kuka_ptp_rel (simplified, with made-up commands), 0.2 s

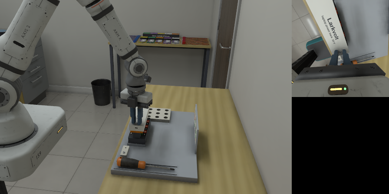R joints -26 27 123 -1 30 132, 450 193 931, 0 -1 -100, 97 -25 0, 15. Torso joints 548. Base. Camera 613 -664 1440, -13 90 -42, 99 15 0

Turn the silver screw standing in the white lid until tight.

PTP_REL {A1 -0.05, A2 -0.02, A3 -0.14, A4 -0.15, A5 0.26, A6 -23.45}
